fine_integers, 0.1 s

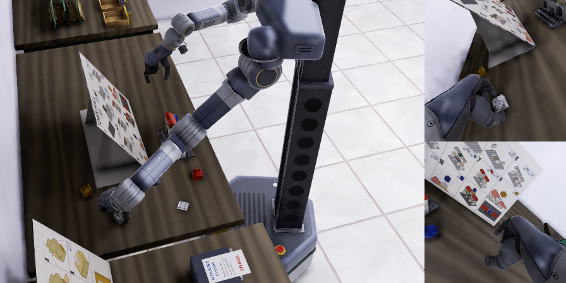R 443 -160 103, 0 0 -100, 94 34 0, 35, tips 15 12 125, 15 81 125, 6 44 74, -9 40 65, -21 39 59. L 488 440 28, 0 0 -100, -65 76 0, 26, tips 15 -18 124, 15 -75 125, 6 -43 74, -10 -40 66, -21 -39 60. Base. Camera 178 1380 1243, 2 -72 -69, -100 -4 1
44293,-16013,10328,-18000,-25736,-1,3466,1525,1244,12468,1514,8052,12546,644,4368,7444,-947,4042,6550,-2087,3866,5944,48770,44005,2770,10871,-29459,23,2643,1524,-1780,12445,1512,-7520,12516,572,-4327,7387,-992,-3983,6626,-2093,-3889,5992,0,0,0

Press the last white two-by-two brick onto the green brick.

44301,-16015,10344,-17990,-25725,-7,3477,1529,1233,12467,1516,8072,12547,645,4370,7455,-951,4048,6550,-2067,3855,5943,48737,43969,2195,10876,-29464,11,2112,1524,-2180,12445,1507,-7206,12516,569,-4333,7400,-999,-3972,6617,-2062,-3893,6004,1,-4,1
